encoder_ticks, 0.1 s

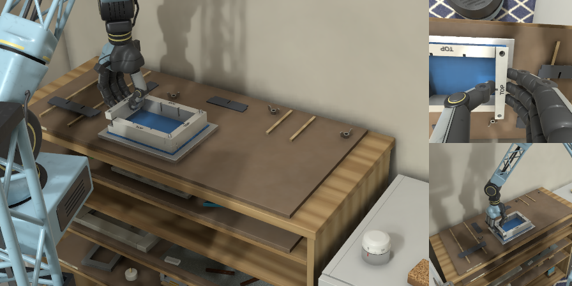R joints 20 42 27 110 -28 34 -45, 687 17 87, 1 4 -100, 35 94 4, 14, tips 0 -20 175, 30 17 178, 0 18 178, -30 18 178. Torso joints 630. Camera -851 -687 1010, 80 25 -54, 25 -97 -6
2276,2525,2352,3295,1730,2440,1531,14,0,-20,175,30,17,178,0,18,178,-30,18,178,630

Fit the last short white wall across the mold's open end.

2278,2524,2351,3298,1729,2438,1530,0,0,-3,169,30,8,175,0,8,174,-30,9,175,630
